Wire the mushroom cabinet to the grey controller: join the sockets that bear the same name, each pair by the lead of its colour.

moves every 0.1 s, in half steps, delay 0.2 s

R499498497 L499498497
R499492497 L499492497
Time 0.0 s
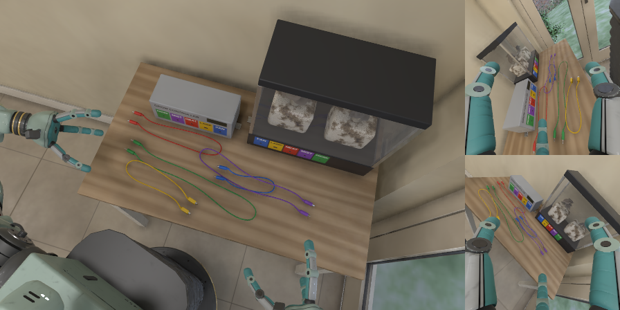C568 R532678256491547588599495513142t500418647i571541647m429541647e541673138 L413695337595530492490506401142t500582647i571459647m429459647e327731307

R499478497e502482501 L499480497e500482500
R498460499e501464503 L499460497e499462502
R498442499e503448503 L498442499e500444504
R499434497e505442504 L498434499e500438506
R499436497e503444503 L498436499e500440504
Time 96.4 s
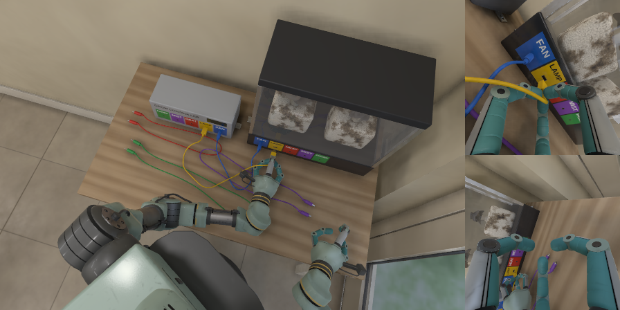C568 R585743285553547571472588463028t500478632i520511632m481511633e571728177 L541764350529519594504402518003t500510634i508495632m492496633e454745298

L504498523
L502500522
L503504520
L502504518
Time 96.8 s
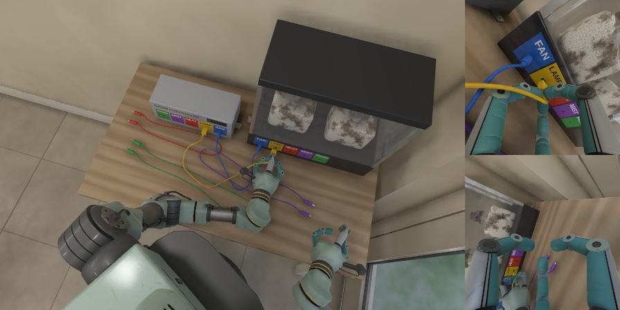C568 R585743285553547571472588463028t500478632i520511632m481511633e571728177 L542764354530519594504402518003t500510634i508495632m492496633e454744301

L501504513t500486489i484509487m516509487
Lt500485488i483510485m518510485
Lt500484487i481511483m519511483
hold
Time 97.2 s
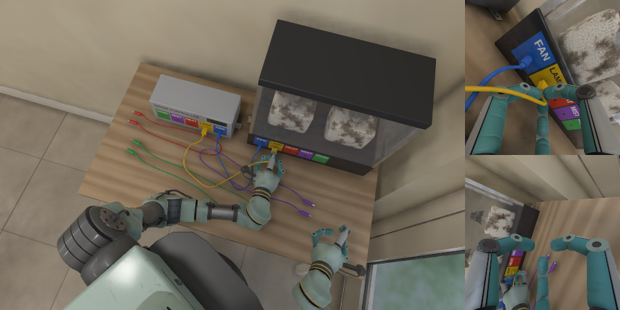C568 R585743285553546571472589463028t500478632i520511632m481511633e571728177 L542764354530518594504402518003t500510634i508495632m492496633e455743301

hold
L498500516
L500502523
L501502530
L502500529
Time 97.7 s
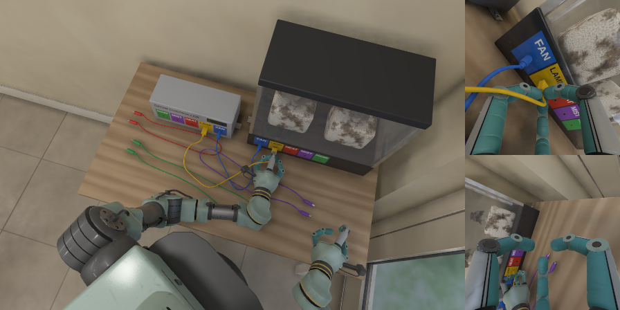C568 R585743285553547571472589463028t500478632i520511632m481511633e571728177 L542765355530518594504402518003t500510634i508495633m492495633e455743302

L500496528
L500492528
hold
hold
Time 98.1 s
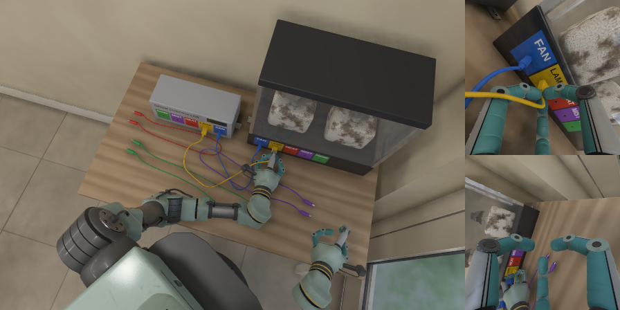C568 R585743284553546571472589463028t500478632i520511632m481511633e571728177 L543765356530519593504402518004t500510633i508494632m492495633e455743302

L499492525
hold
hold
hold
hold
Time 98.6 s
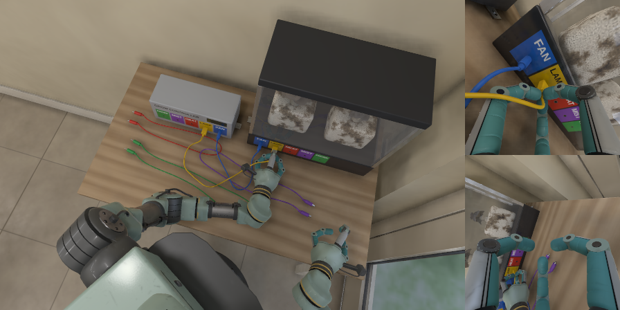C568 R585743285553547571472589463028t500478632i520511632m481511633e571728177 L543765356530519593505402519004t500509633i508494632m492495632e455743302

hold
L497494518
L496496509
L495498502
L493498495
L494498493
L493498495
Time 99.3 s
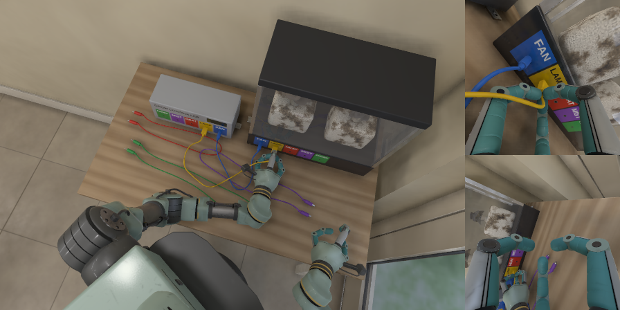C568 R585743285553547571472588463028t500478632i520511632m481511633e571728177 L542765356530519594504402518003t500510633i508494633m492495633e455743302

hold
hold
R506496489 Lt500486489i483510484m517510484
R519496479 Lt500497494i494504492m506503492
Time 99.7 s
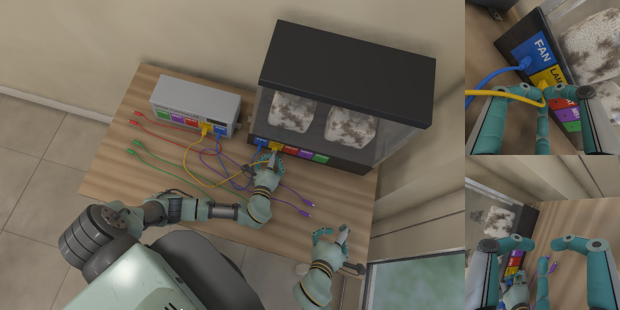C568 R585743285553547571472588463028t500478632i520511632m481511633e571728177 L542765355530519594504402518003t500510634i508495633m492496633e455743301

R532496465 Lt500508498i507497498m493496498
R540498457 Lt500513500i512493500m488493500
R530498466 Lt500513502i514492502m487492502e505488526
R518498481 L499498497t500507501i508495502m493495502e510476547
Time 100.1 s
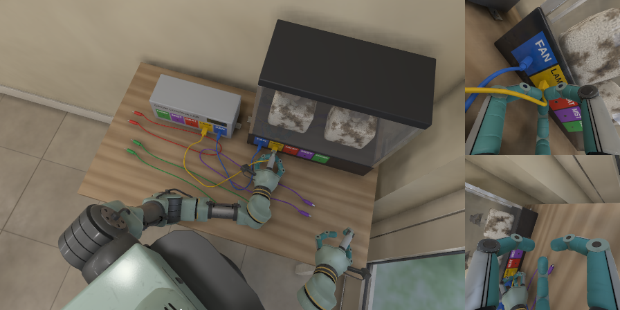C568 R590743280553547571472588463028t500478632i520511632m481511633e573725171 L542765355530519594504402518021t500519633i515491631m484492632e455744301

Lt500502500i503499501e515466563
Le517464564
R497496501 Le519462563
Li499500500e522460560
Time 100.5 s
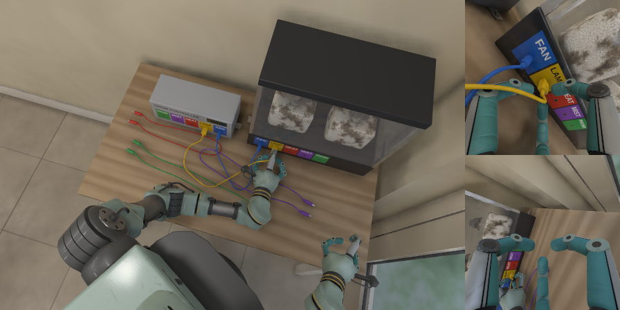C568 R592743278553547571472588463028t500478632i520511632m481511633e574722168 L542765355530519594504402518031t500524633i521489633m480488633e456739309

L496496499e526458555
Le528456551
R499498497 L495496496e528458545
R506498489 L491488484e516476525
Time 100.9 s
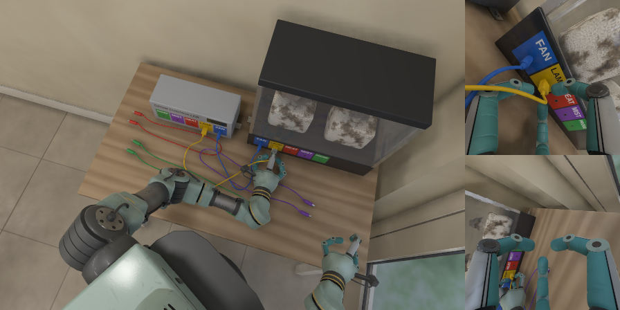C568 R592743278553547571472588463028t500478632i520511632m481511633e575722168 L542765355530519594504402518030t500524633i520489633m480488633e460733319

R513498483 L486476463497500501500
R512496485 L480454435493500502500
L474434411488500504500
L472414393481500506500
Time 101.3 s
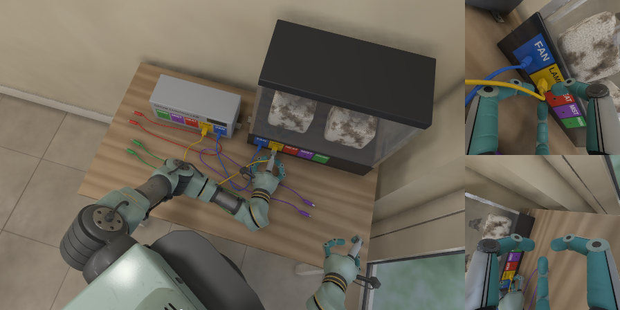C568 R594743277553547571472588463028t500478632i520511632m481511633e575721166 L540762350530520593505402519030t500523633i520489633m480488633e460731321

R498498499 L481412386470500510500
L512432395450502520500
L550464412430504532500e581520411
L587500432412508542500
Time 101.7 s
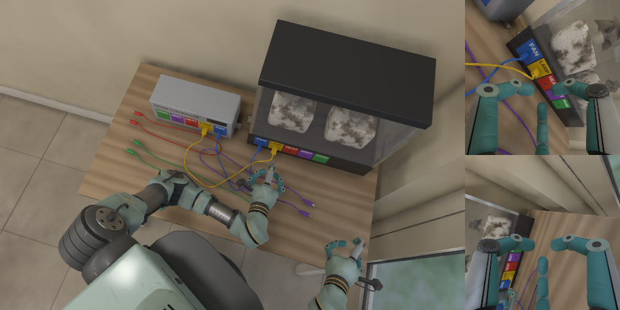C568 R594743276553547571472588463028t500478632i520511632m481511633e575720166 L538750332529536589510407535030t500523633i520488633m480488633e459737312

L611524448401512546500
L617538456398516545500
L612540459400518539500e641418478
Re497504503 L598536462409516532500e622404510
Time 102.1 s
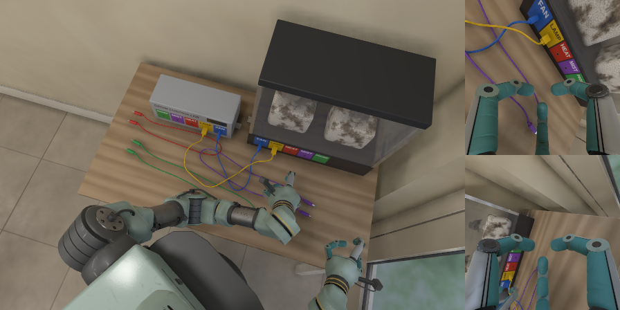C568 R594743276553547571472588463028t500478632i520511632m481511633e575720166 L554753322517581556533442574030t500523633i520488633m480488633e480735298

L585530468422514526500e607396528
L564522477439510520500
L545514483456506514500
L524506492474504507500
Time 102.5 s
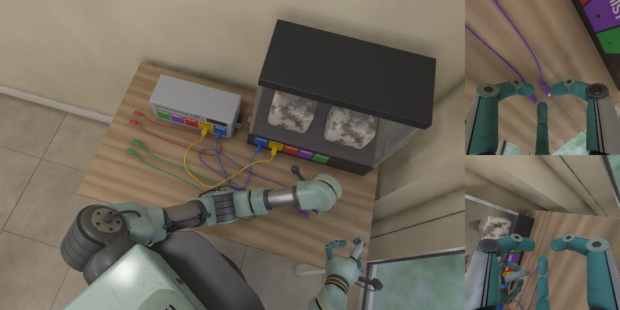C568 R594743276553547571472588463028t500478632i520511632m481511633e575721166 L570760314502600508547492588030t500523633i520488633m480488633e499719299

hold
L500498500
hold
hold
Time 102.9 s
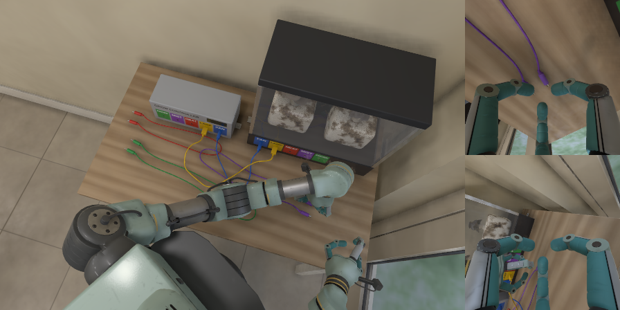C568 R594743276553547571472588463028t500478632i520511632m481511633e575721166 L572761313500600500548500587030t500523633i520488633m480488633e503713301

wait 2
L497516497500502500500t500498499i498501499m502501499
L498536495500504500500t500494496i492505495m508505495
L498556493t500498499i497502499m503502499
L500562496502504501500t500494497i492505495m508505495
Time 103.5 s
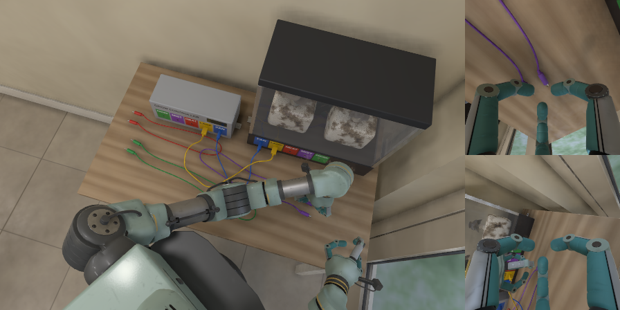C568 R594743276553547571472588463028t500478632i520511632m481511633e575721166 L572765313500600500549500587021t500520631i515491630m484491630e503713301

L499556497t500501501i500500501m500500501
L498544499t500495498i494504497m507504497
L496524499t500502503i505497504m496497504
L496510499
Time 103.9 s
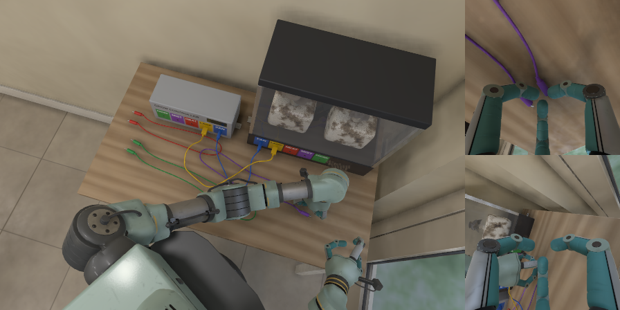C568 R594743276553547571472588463028t500478632i520511632m481511633e575721166 L573774312499600501551500586015t500518630i512493629m487493629e503714300

Lt500503502i507497504m494497503
Li503499501m497499501
hold
hold
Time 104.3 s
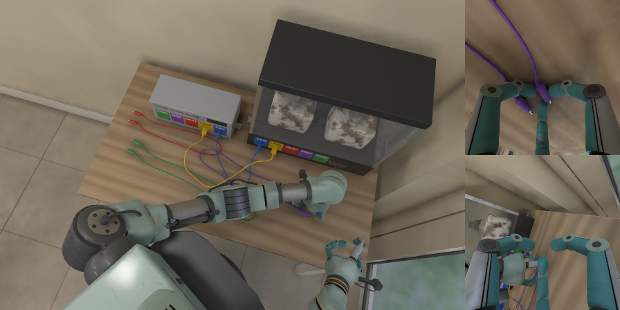C568 R594743276553547571472588463028t500478632i520511632m481511633e575721166 L573775312500600501551500586024t500520632i517490632m483490632e503714300

hold
hold
L494496498
hold
Lm499499501
Lm499499501
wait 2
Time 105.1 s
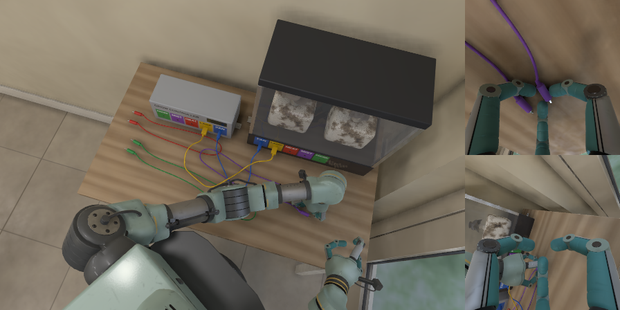C568 R594743276553547571472588463028t500478632i520511632m481511633e575721166 L573775312500600501551500586024t500520632i518490632m483490633e503714300

Rm500499500 Lt500495500i496502500m504502500
Rt500503499i496498498m504497498
Rt500503500i497499500m503498500 Lt500495500i496502500m504502500
Rt500502499i498499499m502499499 Lt500499500m504502500
Rt500504498i495497497m505497497 Lt500501500i501500500m502501500
Rt500499500i500499500m501499500 Lt500498498i496503497m504502497
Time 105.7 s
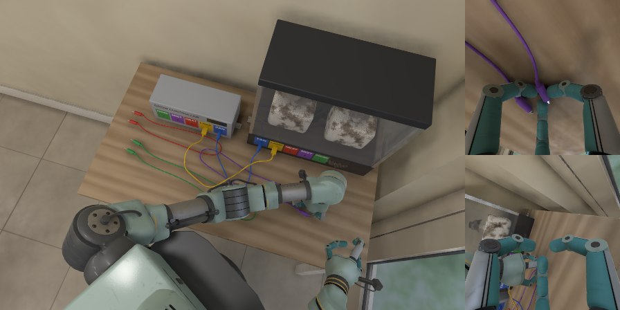C568 R594743276553547571472588463023t500481632i517510632m484509632e575721166 L573775312500600501551500586016t500516633i514491633m486492633e503714300

Rt500502499i496498498m504498498 Lt500494496i492505494m507504494
Rt500499501i501501501m499501501 Lm506504495
Rt500503499i497498499m503498498 Lt500494497i495503498m505505497
Rt500500501i501500501m499500501 Li497503499m504505498
